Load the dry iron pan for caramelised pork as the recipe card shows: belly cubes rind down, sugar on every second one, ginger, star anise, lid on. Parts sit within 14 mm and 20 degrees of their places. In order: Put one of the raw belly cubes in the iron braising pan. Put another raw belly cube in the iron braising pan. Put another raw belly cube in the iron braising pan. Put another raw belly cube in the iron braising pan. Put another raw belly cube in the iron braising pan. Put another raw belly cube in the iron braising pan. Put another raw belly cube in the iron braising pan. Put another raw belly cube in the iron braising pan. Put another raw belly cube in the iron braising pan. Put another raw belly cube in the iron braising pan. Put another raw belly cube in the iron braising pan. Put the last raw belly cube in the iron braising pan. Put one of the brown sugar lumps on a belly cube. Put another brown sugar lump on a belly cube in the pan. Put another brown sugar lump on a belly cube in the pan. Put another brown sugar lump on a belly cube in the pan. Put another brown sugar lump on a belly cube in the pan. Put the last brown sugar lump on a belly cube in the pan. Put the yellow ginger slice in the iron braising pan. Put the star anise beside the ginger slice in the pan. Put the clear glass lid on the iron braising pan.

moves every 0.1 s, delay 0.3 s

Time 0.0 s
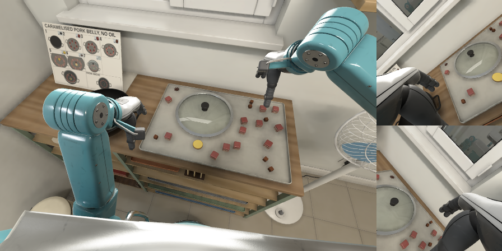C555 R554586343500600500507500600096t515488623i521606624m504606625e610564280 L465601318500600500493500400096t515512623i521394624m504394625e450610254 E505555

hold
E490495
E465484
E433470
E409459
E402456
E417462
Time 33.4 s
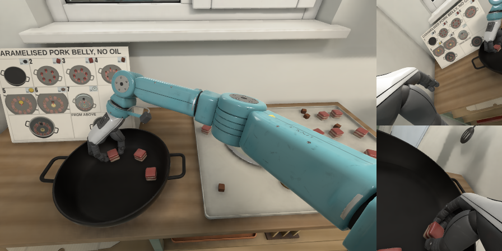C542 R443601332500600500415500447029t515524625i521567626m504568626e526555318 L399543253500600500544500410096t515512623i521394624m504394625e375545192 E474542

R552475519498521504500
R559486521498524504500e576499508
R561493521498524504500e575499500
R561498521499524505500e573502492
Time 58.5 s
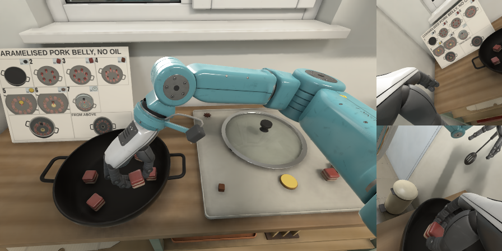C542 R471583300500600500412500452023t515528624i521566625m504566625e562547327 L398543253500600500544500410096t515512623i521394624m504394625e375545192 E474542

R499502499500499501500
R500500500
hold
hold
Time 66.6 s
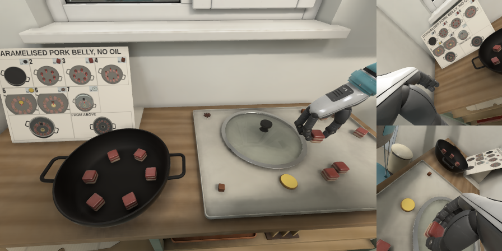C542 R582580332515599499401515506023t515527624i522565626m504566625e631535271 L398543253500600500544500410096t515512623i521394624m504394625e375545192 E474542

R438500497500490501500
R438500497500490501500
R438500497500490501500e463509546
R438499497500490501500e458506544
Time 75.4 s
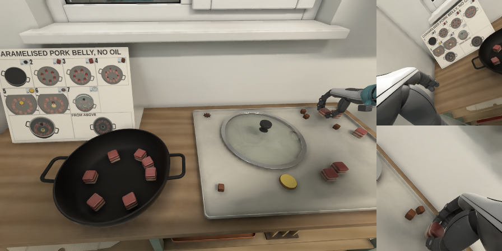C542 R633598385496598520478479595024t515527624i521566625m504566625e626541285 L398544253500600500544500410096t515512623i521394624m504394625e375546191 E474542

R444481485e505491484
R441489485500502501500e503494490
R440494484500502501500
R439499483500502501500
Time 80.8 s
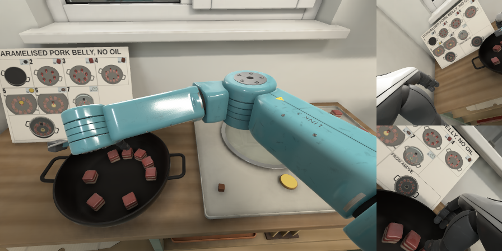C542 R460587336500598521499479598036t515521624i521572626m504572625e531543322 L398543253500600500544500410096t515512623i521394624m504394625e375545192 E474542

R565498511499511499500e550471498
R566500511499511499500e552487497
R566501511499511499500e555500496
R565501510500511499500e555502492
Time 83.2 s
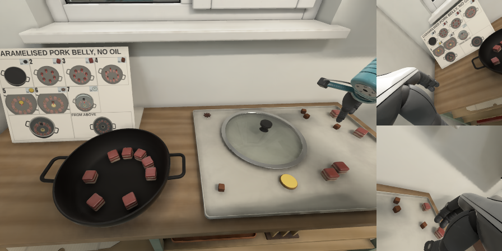C542 R624581356516598513576480562038t515520624i521574626m504573625e631552270 L398543253500600500544500410096t515512623i521394624m504394625e375545192 E474542

R521513501500503499500
R509511500501502499500
hold
hold
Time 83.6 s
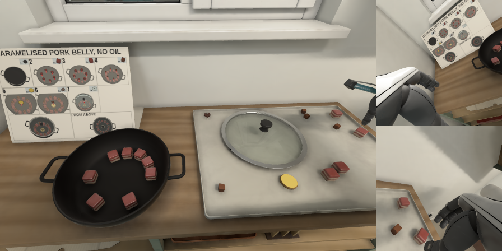C542 R645585357517598511582480553038t515520624i521574626m504573625e631553267 L398543253500600500544500410096t515512623i521394624m504394625e375545192 E474542

hold
hold
R503506503
R506512506
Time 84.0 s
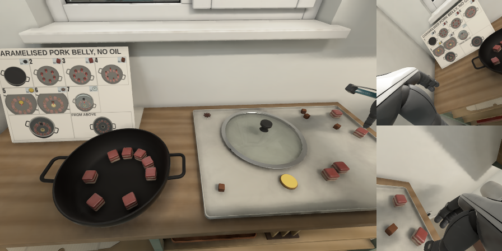C542 R648588357518598511583479552038t515520624i521574626m504573625e631554266 L398543253500600500544500410096t515512623i521394624m504394625e375545192 E474542

R509519508500501500500
R509524509
R507524507500501500500
R504521503t501504500i500496500m501497500e499501503
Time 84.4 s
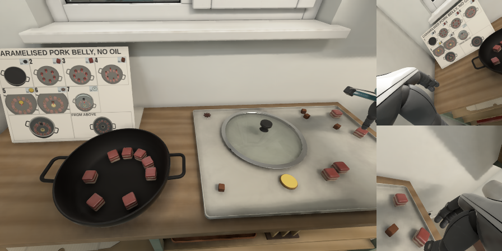C542 R650591359518598511583479552038t515520624i521574626m504573625e631553267 L398543253500600500544500410096t515512623i521394624m504394625e375545192 E474542

R502516501t501506500i500494500m501495500e499503502
R501511500t500506500i500494500m500495500e499504502
R500505500t500505500i500494500m500495500e500500500
Rt500504500i500494500m500495500
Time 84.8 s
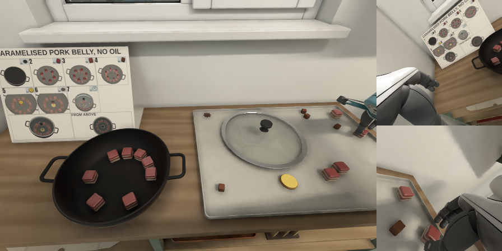C542 R652601361518598511584479551035t515522625i521572626m504572626e631552270 L399543253500600500544500410096t515512623i521394624m504394625e375545192 E474542

Rt500501500i500498500m500499500
R500499500t500506499i500496499m500498499
R500490500t501511497i500493497m500497498
R498478500t501514496i500491497m500496498
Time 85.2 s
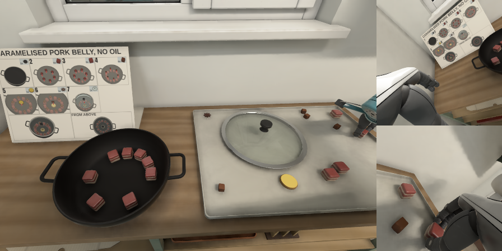C542 R652603361518598511584479550026t515526625i521567626m504567626e631553270 L398543253500600500544500410096t515512623i521394624m504394625e375545192 E474542

R490464500500497500500
R479456500500494500500t501514496i500491498m500495499e500501499
R462461500500490500500
R448471500500486500500
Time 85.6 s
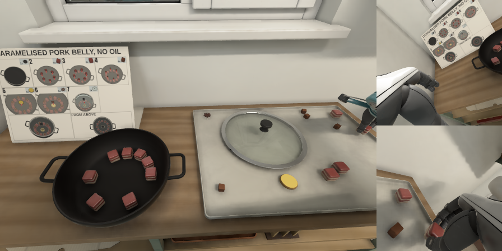C542 R651596361518598511584479551024t515527624i521566625m504567625e631553270 L398543253500600500544500410096t515512623i521394624m504394625e375545192 E474542

R440483500499483500500
R437492499499483500500e499499505
R436497498500482500500e498498508
R436499498500482501500e498498509
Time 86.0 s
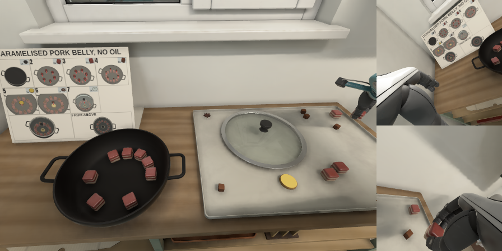C542 R634582361516598514574479564023t515528624i521566625m504567625e631553269 L398544253500600500544500410096t515512623i521394624m504394625e375545192 E474542

R436500497499482501500
R436500496500482501500
R436501495500482501500
R436501495500482501500
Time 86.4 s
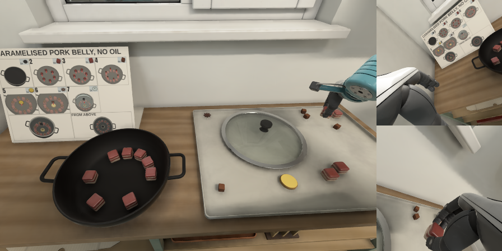C542 R607580360512598518555479581023t515528624i521566625m504566625e630552272 L398543253500600500544500410096t515512623i521394624m504394625e375545192 E474542

R436501494499482500500
R437500493499482500500
R437500492500482501500
R437500492500482501500
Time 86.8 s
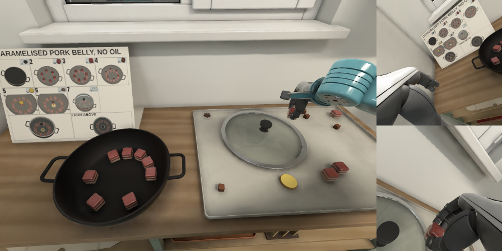C542 R579580358507598520532479592023t515528624i521566625m504566625e628547280 L398543253500600500544500410096t515512623i521394624m504394625e375545192 E474542

R437500491500482500500
R438500490500482500500e473479534
R438500489500482501500e469478533 Le500501502
R438499489500482501500e466479531
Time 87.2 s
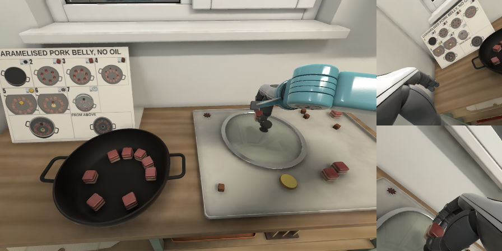C542 R552580354502598521506479598023t515528624i521566625m504566625e621539294 L398543253500600500544500410096t515512623i521394624m504394625e375545192 E474542

R438500489499482500500e463483530
R438499488499482501500e459485527
R438500487500482501500e458486524
R438499487500482501500 Le500500500
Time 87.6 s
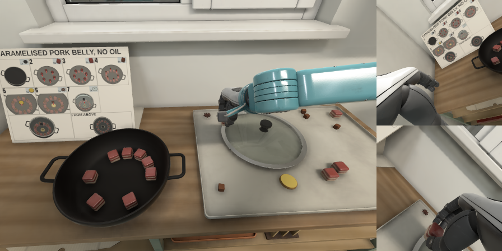C542 R525580349496598521480479596023t515528624i521566625m504566625e607530308 L398544253500600500544500410096t515512623i521394624m504394625e375546192 E474542

R439500485500482500500
R439500485500482500500e453493515
R438499485500482501500e455494512
R439499484500482501500e454497509
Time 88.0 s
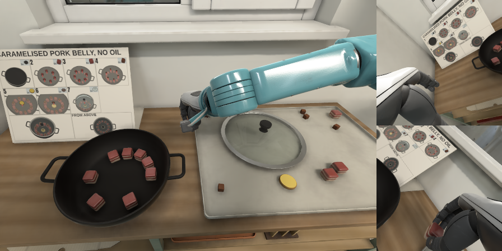C542 R499580343491598518456480588023t515528624i521566625m504566625e588524319 L398544253500600500544500410096t515512623i521394624m504394625e375545192 E474542

R439501484500482501500e454498506
R439500483500482501500
R441501482501482501500
R443504482501483501500e455505498
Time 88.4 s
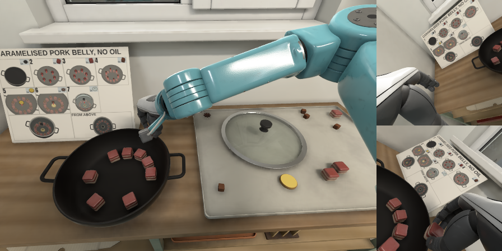C542 R472580336487598515435480573023t515528624i521566625m504567625e568522324 L398543253500600500544500410096t515512623i521394624m504394625e375546192 E474542

R450506485500486501500e460505496
R459507488500488501500e468508496
R473509492500492501500e478509497
R485509496500495501500
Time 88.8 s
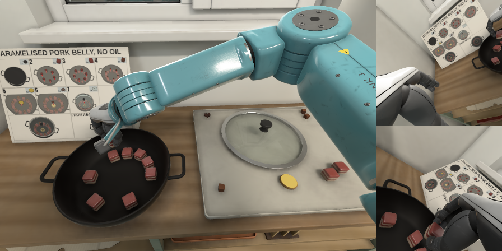C542 R447582327483598511419480554023t515528624i521566625m504567625e548523324 L398543253500600500544500410096t515512623i521394624m504394625e375546192 E474542

R494506499
hold
hold
Rt502513497i499491498
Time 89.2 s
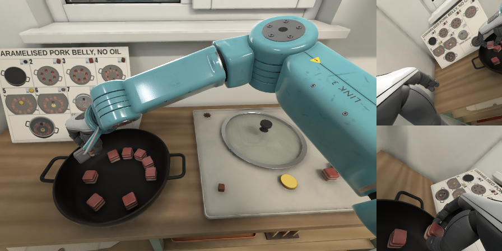C542 R437585324482598509413480545023t515528624i521566625m504567625e537526323 L398543253500600500544500410096t515512623i521394624m504394625e375546192 E474542

hold
R500504500
R500510500
R500518500
R500525500
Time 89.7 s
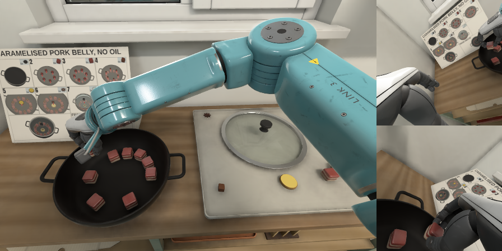C542 R437585324481598509413479545023t516527624i521566626m504566625e537526323 L398543253500600500544500410096t515512623i521394624m504394625e375546192 E474542

R500528500
R500526500e497516501
R500520500e497511500
R500514500e498508500
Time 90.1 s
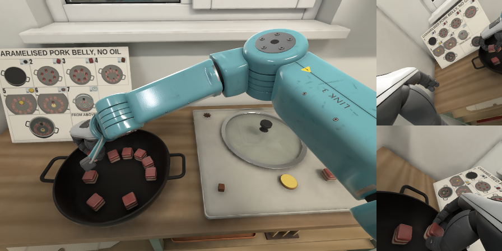C542 R437593324481598509413479545023t516527624i521566626m504566625e536531323 L398543253500600500544500410096t515512623i521394624m504394625e375546192 E474542

R500508500t501507498i500496499m500498499
R501505500t499500500i500499500m500499500
Rt500499500i500501500m500501500
Rt500499500i500502500m500502500
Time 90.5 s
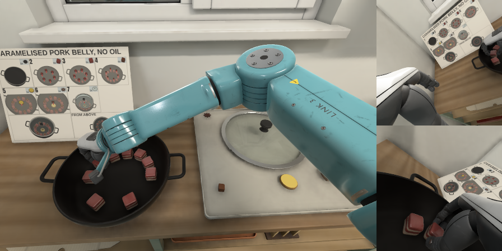C542 R437601324481598509413479545023t516527624i521566626m504566625e535537323 L398543253500600500544500410096t515512623i521394624m504394625e375546192 E474542

R500495500t500499500i500502500m500503500
R500484500t500498500i500503500m500503500
R505470502501501500500t500496500i500505500m500504500
R515458504500502500500i500504500e517470501
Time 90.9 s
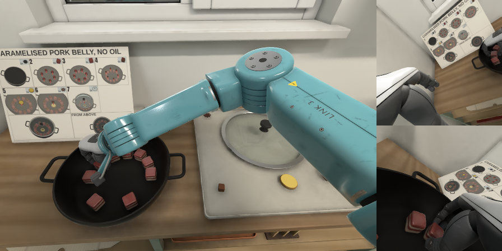C542 R437602324481598509413479545027t516525625i521568626m504567625e535537324 L398543253500600500544500410096t515512623i521394624m504394625e375546192 E474542

R530458508500504500500t500497500i500503500m500503500e530468502
R545467512500506500500t500498500m500502500e545476503
R556479514500508499500e552485502
R561488515500509499500e557493500
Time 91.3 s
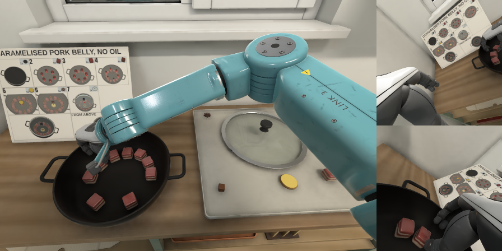C542 R440591325481598510414479547035t515522625i521572626m504572625e539530324 L399543253500600500544500410096t515512623i521394624m504394625e375546192 E474542

R562496516499509499500e558497496
R562499517499509500500e560502492
R563500516500509500500e558504487
R563502516500509499500
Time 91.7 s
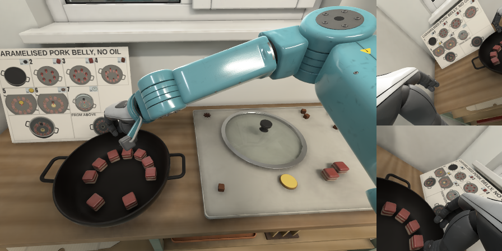C542 R462580331482598512420478555038t515520625i521573626m504573625e560523325 L398543253500600500544500410096t515512623i521394624m504394625e375546192 E474542

R562500517500509499500
R563501517499509499500
R563501516499509499500
R562500516500509499500
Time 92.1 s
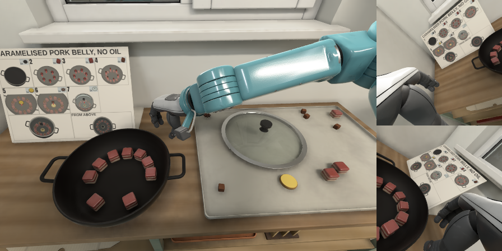C542 R488580338484598514428478565038t515520625i521573626m504574625e586525320 L398543253500600500544500410096t515512623i521394624m504394625e375546192 E474542

R562500516500509499500
R562501516500509500500
R562500516500509500500
R561500517500509499500
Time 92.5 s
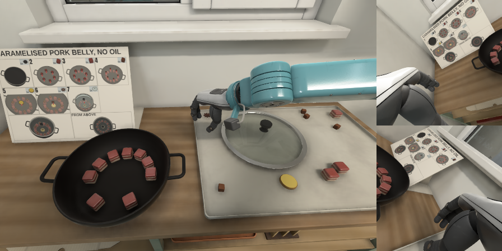C542 R515580345486598516437479574038t515520625i521573626m504574625e609532307 L398543253500600500544500410096t515512623i521394624m504394625e375546192 E474542

R561500517500509499500e519522462
R562500516500509500500e515522465
R562500516500509500500e511520469
R562501516500509499500e508517473
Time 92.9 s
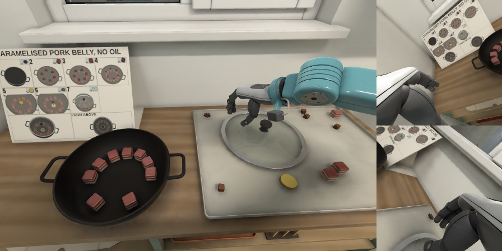C542 R541580353488598518447479582038t515520625i521573626m504574625e624542289 L398543253500600500544500410096t515512623i521394624m504394625e375546192 E474542

R562500516500509499500
R562500516500509499500
R562500516500509500500e502506488
R561500517500509500500e501505493
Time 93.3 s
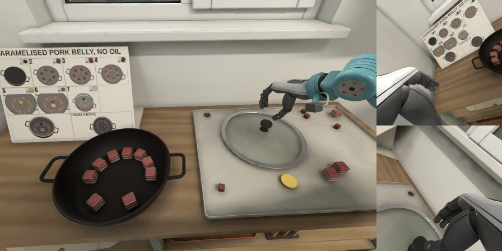C542 R568580360491598519458479588038t515520625i521573626m504574625e630550275 L399543253500600500544500410096t515512623i521394624m504394625e375546192 E474542

R561500517500509499500e500503498
R562500516500509499500e500500500
R562501516500509500500e499498506
R562502516500510500500e498497510
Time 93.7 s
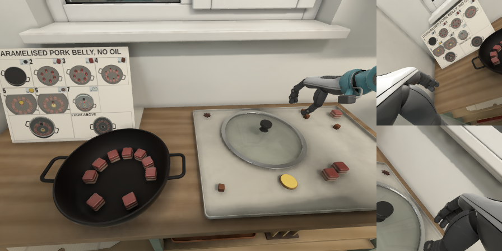C542 R594580367493598520470479593038t515520625i521573626m504574625e631553269 L398543253500600500544500410096t515512623i521394624m504394625e375546192 E474542

R561503517500510499500
R560505517500509499500
R554508515500508499500
R545513512500507499500
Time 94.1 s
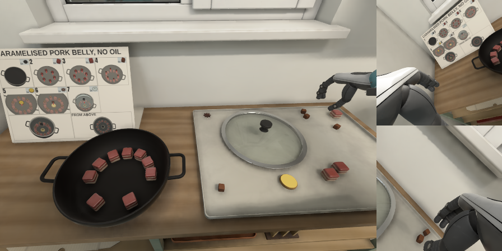C542 R621581374495598520483479596038t515520625i521573626m504574625e630553272 L398544253500600500544500410096t515512623i521394624m504394625e375546192 E474542

R533514509501505499500
R519514506501503499500
R508511503
R503506501500501499500
